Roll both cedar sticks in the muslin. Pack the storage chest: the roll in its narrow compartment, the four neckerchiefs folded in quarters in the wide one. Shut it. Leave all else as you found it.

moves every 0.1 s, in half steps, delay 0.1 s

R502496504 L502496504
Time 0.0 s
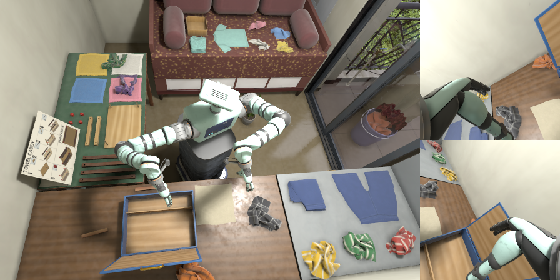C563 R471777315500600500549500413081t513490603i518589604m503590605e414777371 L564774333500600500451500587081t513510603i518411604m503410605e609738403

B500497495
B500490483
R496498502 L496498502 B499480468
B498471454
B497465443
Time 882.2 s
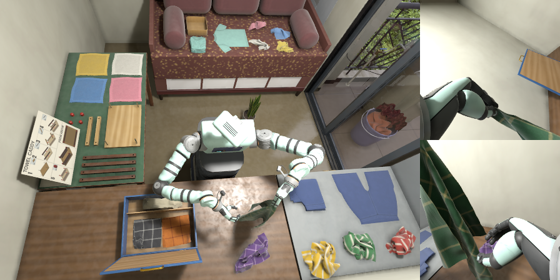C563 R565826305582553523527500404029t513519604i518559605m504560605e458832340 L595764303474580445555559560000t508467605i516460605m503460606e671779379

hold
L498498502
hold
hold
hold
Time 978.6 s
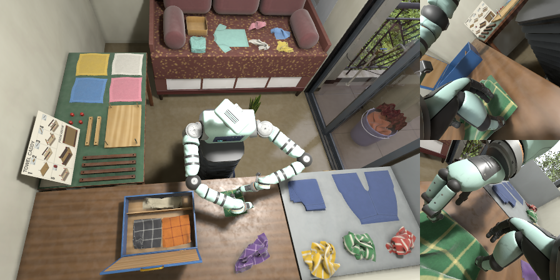C563 R592886323499600501599501517041t512513604i518566605m503566605e505829348 L587887350498600500598502518040t512487604i518434605m503434605e672820384

R498524504 L498522504
R498514504 L498510502
R498504502 L498502502
hold
hold
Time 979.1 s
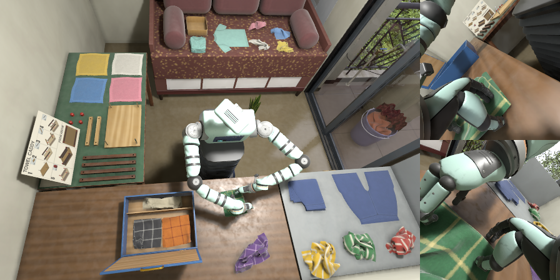C563 R592891323499600500599501517041t512513604i518566605m503566605e506832348 L587892350498600500598502518040t512487604i518434605m503434605e672822383

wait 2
R496496502
hold
R496496502 L496498502
hold
L498496502
hold
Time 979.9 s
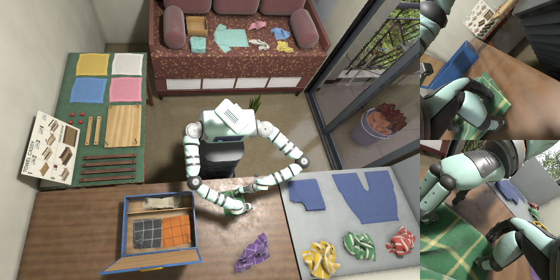C563 R592891323499600500599501517041t512513604i518566605m503566605e506832348 L587892350498600500598502518040t512487604i518434605m503434605e672822383

R498498502500500502500 L498498502500500502500
R500504502498500504500 L498504502500500504500
R500506504498500504500 L500504502
hold
hold
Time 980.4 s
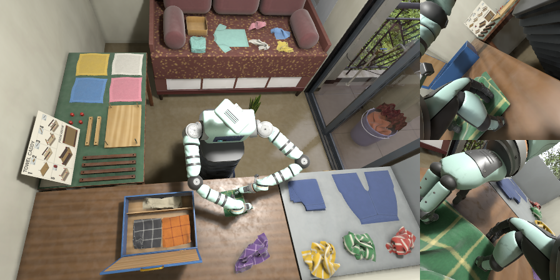C563 R592893323497600499599503517041t512513604i518566605m503566605e507832348 L587893350497600500598503518040t512487604i518434605m503434605e672823384

hold
R498498502 L498498502
R498500502 L498500502
R498502502 L498500502
R498502502 L498500502
L498500502
hold
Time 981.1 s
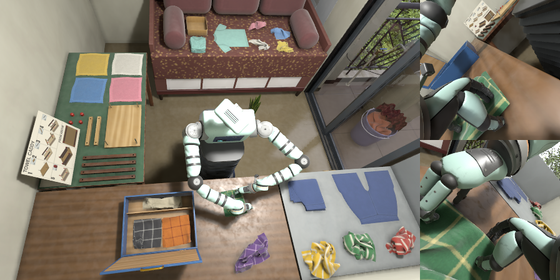C563 R592893323497600499599503517040t512513604i518566605m503566605e507832348 L587893350497600500598503518040t512487604i518434605m503434605e672824384

hold
R498500502
R498502502t501499501 L498500502
Ri499499501 Lm500499500
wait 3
R496502502500500502500t501503500i500496500m500497500 Lt501497501i500503500m500502501
R494502500t500506499i500494499m500495500 L496500502t500495500i500505500m500505500
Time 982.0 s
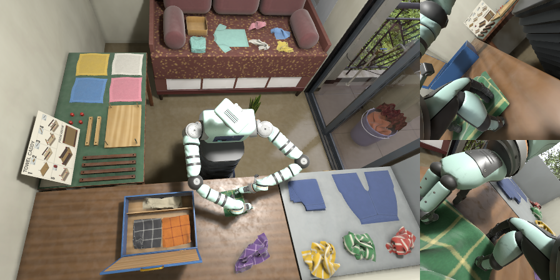C563 R592893323497600499599503517040t512513605i517565606m503566605e507833349 L587893350497600500598503518041t512487604i518434605m503434605e672824384

R494504500m500495500 L494500502i500505500
R492502500t500505500i500493500m500495500 L494502500t500494500i500505500m500505500
R490502499t500504500m500495500 L494500500i500506500m500505500
R492502500t500504500i500495500m500495500 L492500500t500495500m500505500
R490502499t500504500i500493499m500495500 L492500500t500494500i500506500m500505500
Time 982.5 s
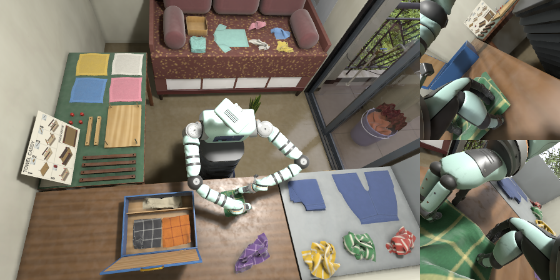C563 R591893323497600500599503517030t513518605i517561606m504559605e506833348 L586893350497600499598503518031t512484605i518441606m503440605e671824383

R490502499t500504500i500492499m500495500 L494500502i500506500m500505500
R490502499t500505500m500495500 L492500502t500493500i500506500m500505500
Ri500494500m500494500 L492502502t501492499i500507499m500505500
R492502500t500506500i500494500m500494500 L492502500t501492499i500507499m500505500
R490502499t500506499i500493499m500493499 L492500500t500492499i500506500m500505500
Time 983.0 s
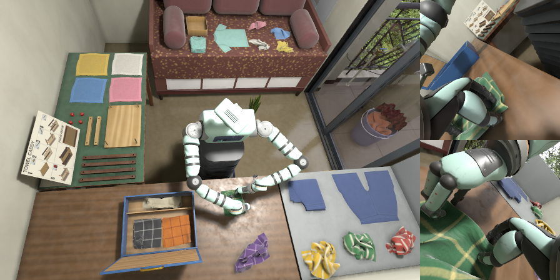C563 R590893323496600499599504517020t512522605i518556606m503553606e505833348 L584893350497600500598503518018t512480605i518449606m503448605e670824382

R490502499t500506499i500492499m500493499 Li500505500m500505500
R490502499t500506499i500493499m500493499 L494500502t500494500i500506500m500505500
R492502500t500504500i500494500m500494500 L492502502t500494500i500506499m500505500
R492502500t500504501i500494500m500494500 L494500502t500494500i500506499m500506500
R492502500t500505500i500493499m500493499 L494500502t500493500i500505499m500505500
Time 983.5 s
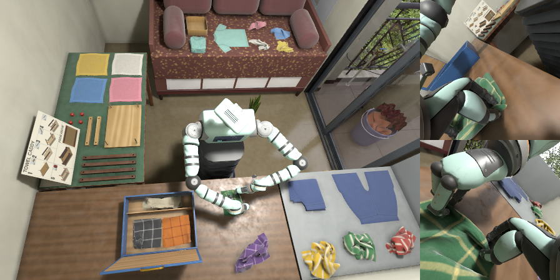C563 R588893323496600499599504517008t512527604i518549606m503547606e504832348 L583893349496600499598504518004t512473605i518457606m503455605e669825381

R494502500t500501500i500492499m500492499 Lt501492500m500506500
Rt500501499i500492498m500496498 L498502502500500500500t501492498m500503499
R496502500i500493498 Lt502483495i499507497m501506497
Rt500509498i499496499m501495498 Lt502477492i498512495m501509496
Rt501515496i499494497m501493497 Lt503476491i498512494m501509496
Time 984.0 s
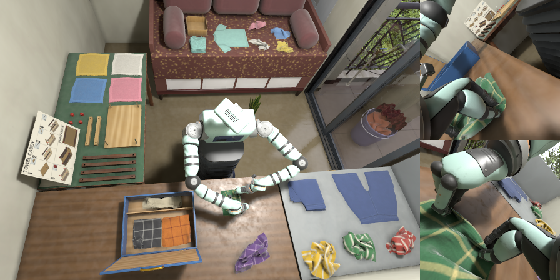C563 R588893323496600499599504517005t513525605i519542606m503543606e503832348 L583893349496600499598504518000t512472606i518460605m503458606e669825381

Rt501521493i498490495m501492496
Rt501521493i498489495m500492496
R496496500t501519493 L496498502
R494486500 L496488502
R494472500 L494474504
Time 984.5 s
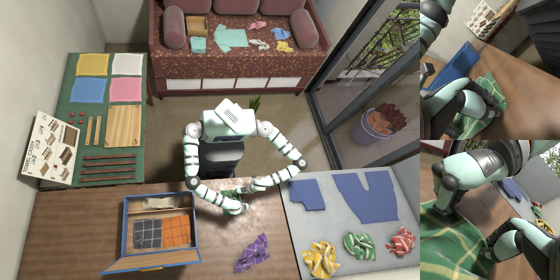C563 R587893323496600499598504517000t513529605i515543605m502542606e503832348 L583893349497600499598504518000t512471606i519460605m503459606e669825381

R492458500 L492460504
R488452501500502498500 L490454503
R486450501500504496500 L486454503500502498500
R484452499500504496500 L486454501500502496500
R482454499500502496500 L486454501
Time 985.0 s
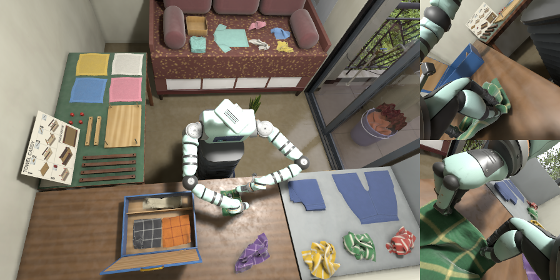C563 R585883322497600499599503515000t513529605i514543605m502541606e498827347 L581883349497600499598503518000t512471606i519460605m503459607e669819380

R484456499500502496500 L486458501502502498500
R486462501 L488466503
R490472501502502498500 L492474504500500498500
R494480500 L496482502
R496486500 L496488502
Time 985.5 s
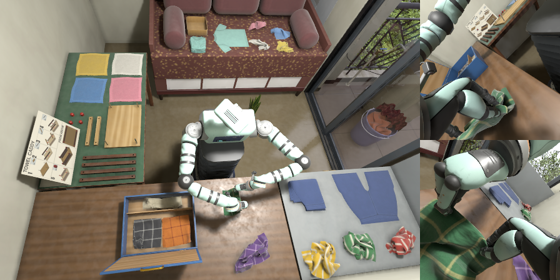C563 R582873322500600500599500513000t513529605i514543605m502541606e493822347 L578873349499600500599501517000t512471606i519460605m503459607e667812378

hold
R498496502
hold
hold
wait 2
R494486500 L496488500
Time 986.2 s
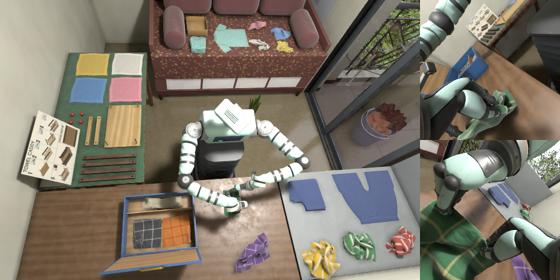C563 R581872322500600500599500513000t513529605i514543605m502541606e492821347 L577872349499600500599501517000t512471606i519460605m503459607e667812378

R490474497500502500500 L490474499
R486460497e492474500 L486460497
R482450497500502500500 L482452495
R480446495500504500500 L482448495
R480444495 L482446495
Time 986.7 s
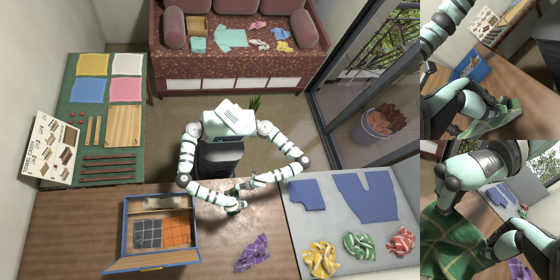C563 R578865321500600500599500512000t513529605i514543605m502541606e489816347 L575865347499600500599501517000t512471606i519460605m503459607e665808377

R480444493500502500500 L482446495
R480446493500504500500 L482448493
R482446493 L482446493
R484444491500502500500 L484446493e480470493
R484446491500504500500 L486446493
